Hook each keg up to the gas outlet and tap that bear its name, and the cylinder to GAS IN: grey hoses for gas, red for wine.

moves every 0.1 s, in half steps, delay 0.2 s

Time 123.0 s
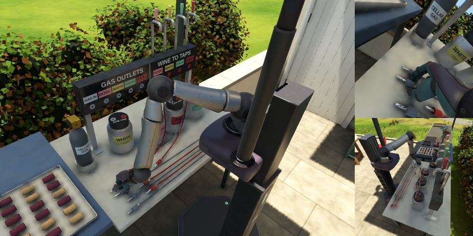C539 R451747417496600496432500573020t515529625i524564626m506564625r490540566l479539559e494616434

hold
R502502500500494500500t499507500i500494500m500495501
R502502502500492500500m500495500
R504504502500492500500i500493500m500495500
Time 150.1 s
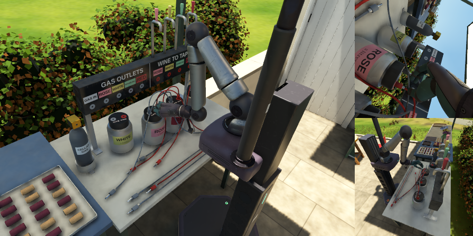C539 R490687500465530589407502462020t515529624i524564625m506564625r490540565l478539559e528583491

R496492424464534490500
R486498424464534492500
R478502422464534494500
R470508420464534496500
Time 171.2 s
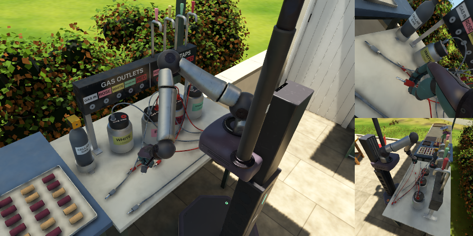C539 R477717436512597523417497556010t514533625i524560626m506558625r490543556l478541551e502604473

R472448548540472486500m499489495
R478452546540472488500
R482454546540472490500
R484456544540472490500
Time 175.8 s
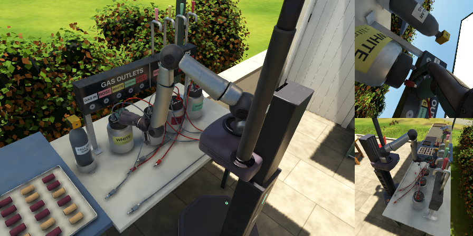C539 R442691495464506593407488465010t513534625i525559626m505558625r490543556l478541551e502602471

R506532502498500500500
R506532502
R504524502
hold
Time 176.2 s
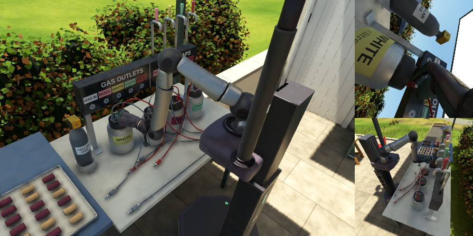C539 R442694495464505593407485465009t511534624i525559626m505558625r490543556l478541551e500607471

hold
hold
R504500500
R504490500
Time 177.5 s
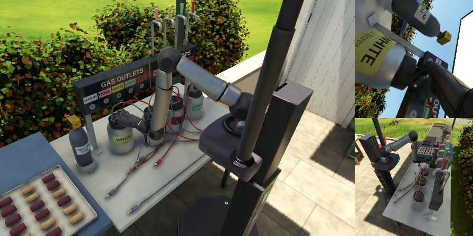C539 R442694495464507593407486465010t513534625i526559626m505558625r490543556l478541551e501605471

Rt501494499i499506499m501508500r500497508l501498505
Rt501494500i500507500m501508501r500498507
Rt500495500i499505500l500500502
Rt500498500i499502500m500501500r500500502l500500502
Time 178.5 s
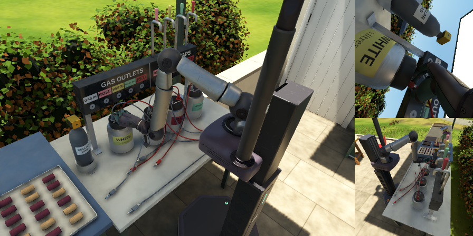C539 R442694495464506593407486465023t515528624i524566625m506566625r490540566l478539559e501606471

R516492466t501512497i499494499m500494498r500501498l501500498
R522486450498496500500t501513496i499494498m499495498r500500497l500500497
R528474432498490500500t500494502i500502501m500503502r500500501l500500501
R532462418492482496500t499489503m500505502l500500502
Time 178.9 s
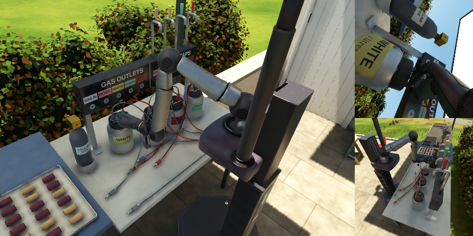C539 R444693490464507593407486465004t516541621i523560624m506559623r490541564l479539557e501605470

R534460414486474492500r500500502l500500502
R534462420478468488500r500500501l500500501
R536472432476464486500
R538480446474462484500
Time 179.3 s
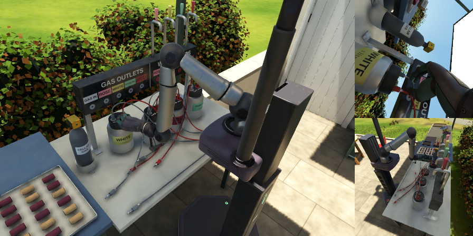C539 R448688476452514587412486454019t515530624i523564626m506564625r490540566l479539559e505596466

R540488458474462482500
R544494468476462480500e558444532
R552500476476464480500
R560506484478464478500
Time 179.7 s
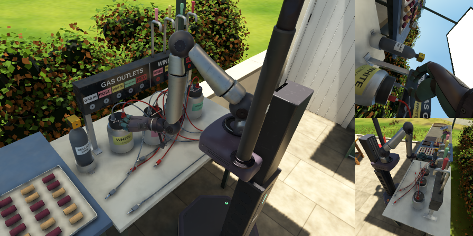C539 R453686468439529574421486440020t515530624i523565626m506564625r490540566l479539559e511587467

R568510492478464476500
R578516500480462474500
R588522506480462474500
R596526512482464472500
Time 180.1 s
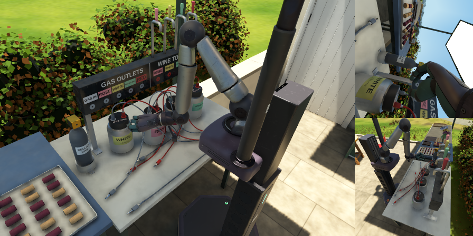C539 R462687465430546555433487427020t515530624i523565626m506564625r490540566l479539559e521579474

R602530518484464470500
R608532522484464470500
R616538528486464468500
R620540534488464468500
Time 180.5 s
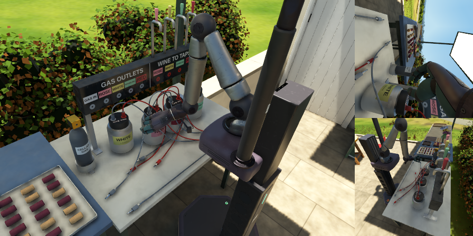C539 R477692466429561535448489415020t515530624i523565626m506564625r490540566l479539559e531575481

R624542540490466466500
R626542542490466466500
R626544546492466464500
R626544548494468466500
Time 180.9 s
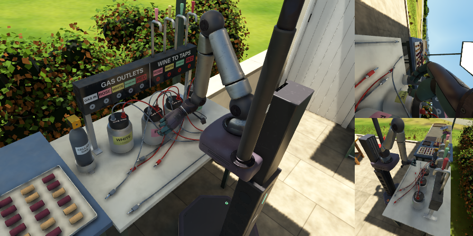C539 R499700471437576515466490406020t515530624i523565626m506564625r490540566l479539559e541574490

R624544552496468466500
R624544554498470466500
R622544558498470464500
R620542562500472464500
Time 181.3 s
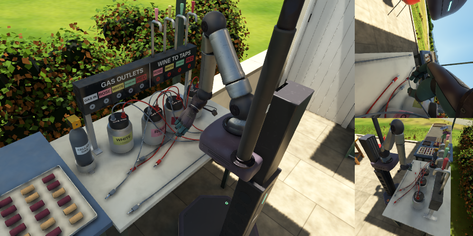C539 R517707477449586504480492402020t515530624i523565626m506564625r490540566l479539559e543575494

R618542564502472466500
R616544568504474466500
R612544570504474466500
R608548572504478464500
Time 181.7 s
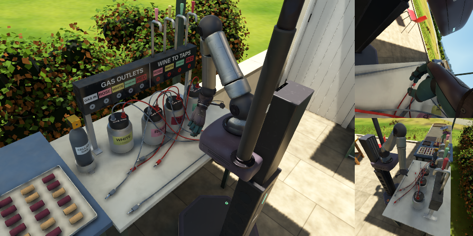C539 R539715488468595496497495400020t515530624i523565626m506564625r490540566l479539559e539582499

R606552574506486464500
R598560572506492464500
R590570568508496464500
R572578556506498468500
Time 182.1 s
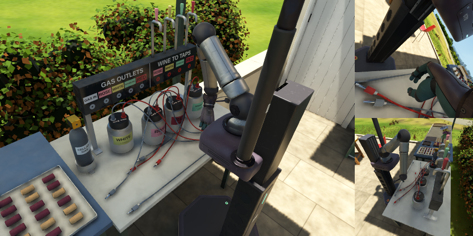C539 R557724500488599497505497400020t515530624i523565626m506564625r490540566l479539559e535592505

R550582540506498474500
R530568524504500482500
R514542510
hold
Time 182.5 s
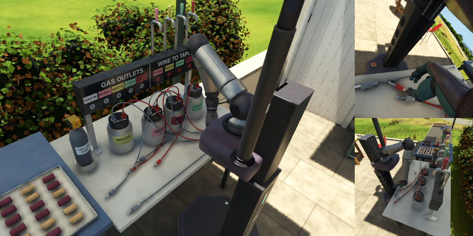C539 R568737508503600499506499400020t515530624i523565626m506564625r490540566l479539559e530607512

hold
hold
hold
hold
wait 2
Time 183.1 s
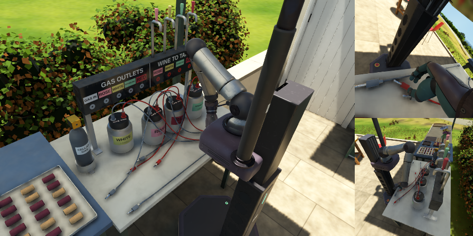C539 R568739509505600500506500400020t515530624i523565626m506564625r490540566l479539559e529610512

hold
R500514500502496500500
R500528500502494500500
R500538498
R502538498
R502532496
R502524496
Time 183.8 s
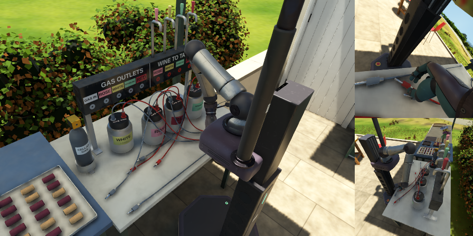C539 R568743509505600501508500400020t515530624i523565626m506564625r490540566l479539559e528613513

R502516496
R502510498
hold
hold
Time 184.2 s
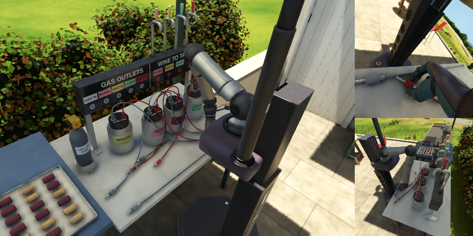C539 R568747508505600501508500400020t515530624i523565626m506564625r490540566l479539559e528617515

hold
Rt500505500i500494500m500496501
hold
Ri500494499m500496500
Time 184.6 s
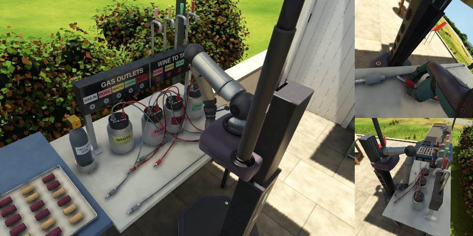C539 R568748508505600501508500400019t515530624i523564626m506564625r490540566l479539559e528617515

R500504502t500499500i500498499m500495500
Ri500499499m500495500
Rt501504499i500497499m500499500
Rt501513496i499494498m500498498r500500498l500500499
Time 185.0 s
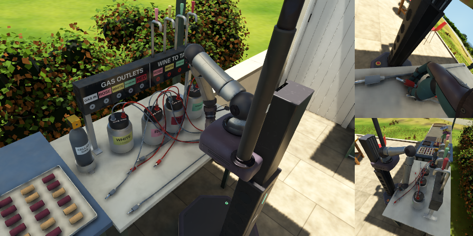C539 R568747508505600500508500400013t515532625i524561626m506560625r490540566l479539559e528617515

Rt502521493i498491497m500495497r500500497l501500497
Rt502522493i498489497m499492497
Rm499492497r500500497l501501497
Rt503519494r500500497l501500498
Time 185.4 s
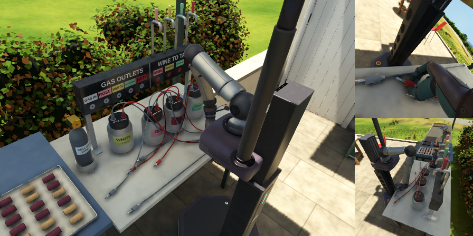C539 R568748508505600501508500400012t515533624i524560625m506559624r490540565l479539558e528617515

Rt503520493i498489496m500492496l500500498
Rr500500497l500500498
hold
Rr500501497l500501498
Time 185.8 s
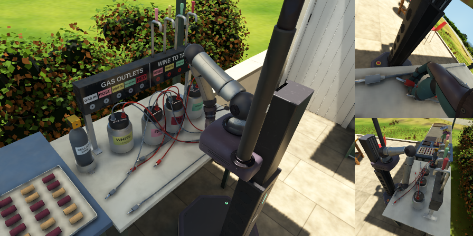C539 R568748508505600501508500400011t514534624i524560626m506559625r490540561l479539555e528617515

R502486500502500500500t503525490i498486495m499489495l500501498
R502456500504502500500t504527489i497485495e504456486
R502424502512510498500r499501498l500501499e504420470
R504400504522518494500l500501499e504392450
R504392506530526492500e504384436
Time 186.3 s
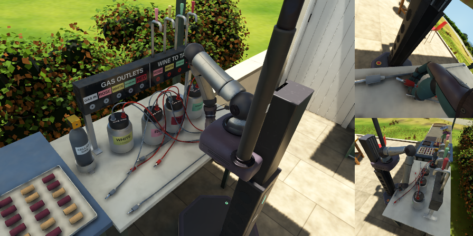C539 R568746509506600501508501400010t514534624i524560626m506559625r491541558l479541552e528615514

R504398508534530490500e506386428
R504408510536532490500i498484494m499488495r500502499
R506418514536534490500
R506426516534534490500
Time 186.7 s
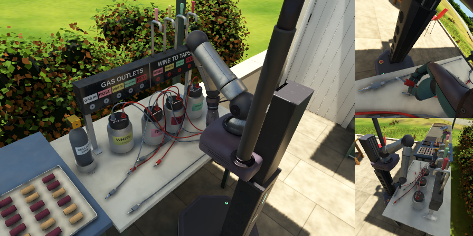C539 R569729510510598515496516401010t514534624i523560626m506559625r490542556l478542551e529597505

R504434516534536490500
R502442516534536492500
R502448518536536492500
R504452520534536494500
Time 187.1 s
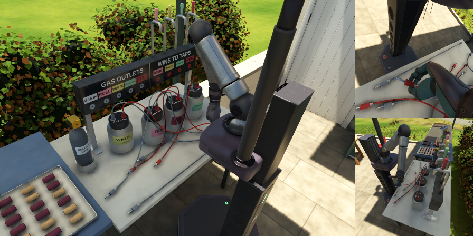C539 R570716513521593531479535409010t514534624i524560626m506559625r490543556l478542551e530583493

R504454520534536496500
R502458520534536496500
R500460520534538498500
R500462518534538498500
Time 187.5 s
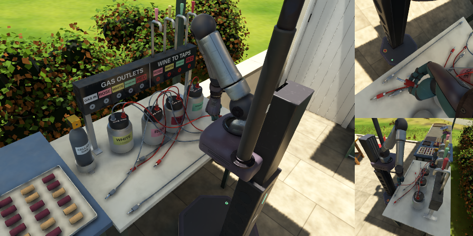C539 R571707517532584543463553424010t514534624i524559626m506559625r490543556l478542551e532575482

R500464518534538500500
R500466520532538500500
R498468520532538502500
R496468520532540504500
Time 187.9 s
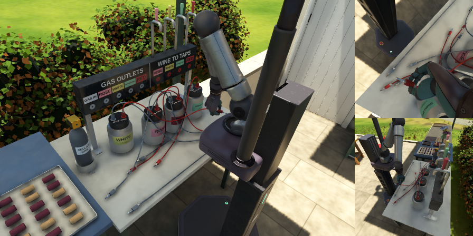C539 R571700521544573551448568448010t514534624i524559626m506559625r490543556l478542551e533569472

R496470518532540506500
R496470518530540506500
R494472518530538508500
R492472518530538508500
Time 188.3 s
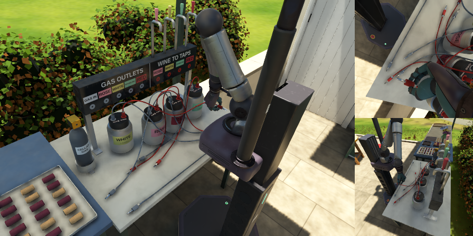C539 R570695525555565552437574474010t514534624i524559626m506559625r490543556l478542551e535566465

R492472516530540510500
R492472516530540512500
R492472516528540514500
R490474516528540514500e540478490
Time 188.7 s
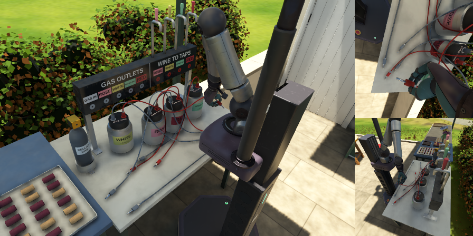C539 R569690527562560550432573498010t514534624i524559626m506559625r490543556l478542551e536564461

R490474516528540514500e552474498
R488474516526540516500e558474502
R488474516526540518500
R486474516526538518500
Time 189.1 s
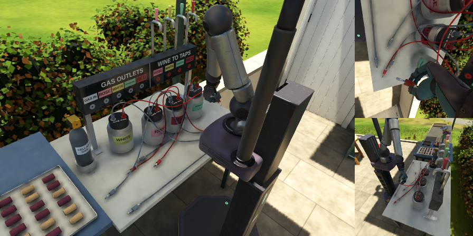C539 R568686530569558544429566525010t514534624i524559626m506559625r490543556l478542551e541561459

R484476516526538520500
R484476516524538520500
R484478516522540522500
R482478516522540522500
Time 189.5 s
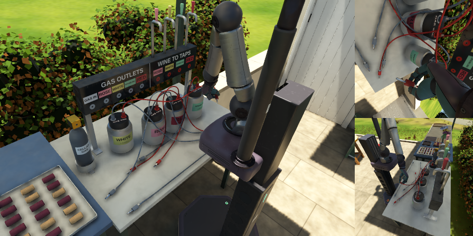C539 R565682532572559536432551553010t514534624i524559626m506559625r490543556l478542551e548558458

R482478514522540522500
R482478514522540522500
R482480514520540524500
R480480514520538524500
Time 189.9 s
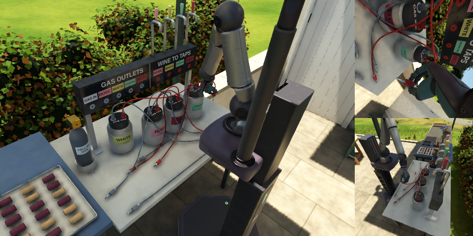C539 R562679535572564528440537570010t514534624i524559626m506559625r490543556l478542551e548558457

R478480516518538526500
R478480514518540526500
R478480514516540526500
R478482514516540526500
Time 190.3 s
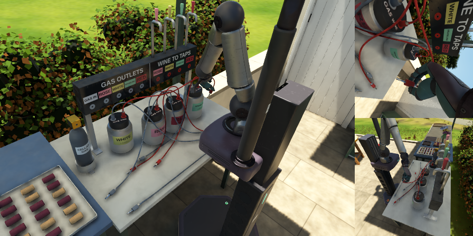C539 R559676537568571520453521586010t514534624i524559626m506559625r490543556l478542551e548558456

R476482514514540528500
R474484514514540528500
R472484514514540528500
R472486514512540528500
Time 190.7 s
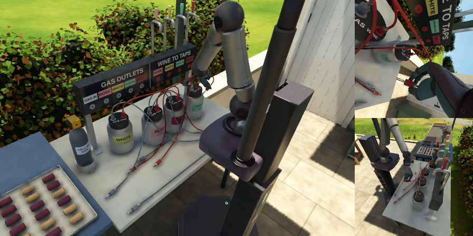C539 R554673539560579512472507596010t514534624i524559626m506559625r490543556l478542551e548558456

R470484514512540528500
R470486516510540528500
R468486516510540528500
R466488516508540528500
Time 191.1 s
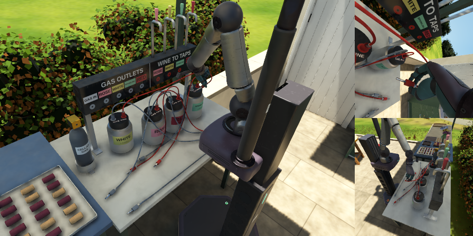C539 R549671541549587505495497600010t514534624i524559626m506559625r490543556l478542551e547558456

R464488516508540528500
R462490516506542528500
R462492516506542530500
R460494518504542530500
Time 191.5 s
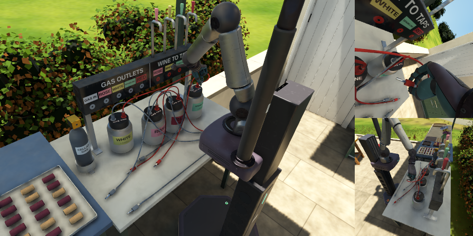C539 R541669544533594500522492597010t514534624i524559626m506559625r490543556l478542551e545559458

R458496518504542528500
R456498520502542528500
R454500522500542528500
R462502518500534524500
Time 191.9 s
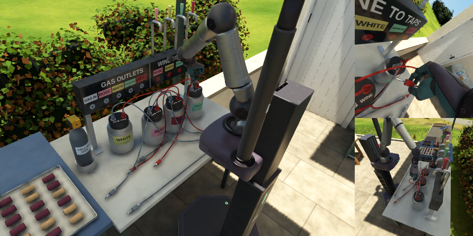C539 R535669546518598497543495590010t514534624i524559626m506559625r490543556l478542551e543561460

hold
R492500504
hold
hold
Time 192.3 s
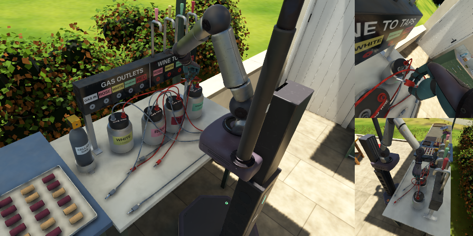C539 R527669549504600495560501580010t514534624i524559626m506559625r490543556l478542551e540563464

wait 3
R504498500
hold
hold
R486504510500516508500
R468508520498528518500
R452516530496538522500
